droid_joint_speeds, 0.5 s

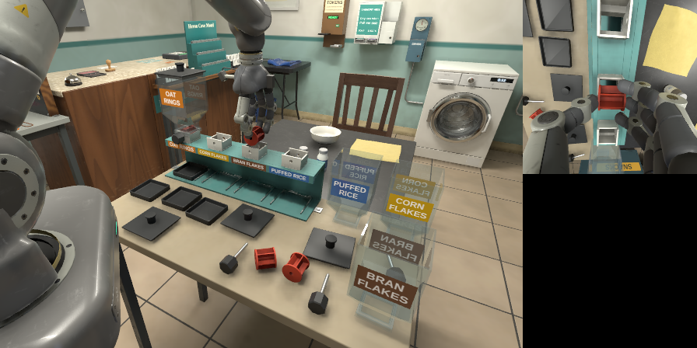R joints -58 40 -22 81 -2 69 -23, 530 446 223, 4 4 -100, 79 60 5, 39, tips 0 -29 176, 30 20 176, 0 33 179, -30 20 176. Torso joints 756. Base. Camera 224 -300 512, 35 80 -48, 91 -40 0

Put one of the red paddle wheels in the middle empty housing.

[0.00, 0.00, 0.01, 0.01, 0.01, -0.02, 0.01, 0.85, 0.000, -0.004, 0.002, 0.000, 0.000, 0.000, 0.000, 0.006, 0.002, 0.000, 0.002, 0.000, 0.000, 0.000, 0.000, 0.000]
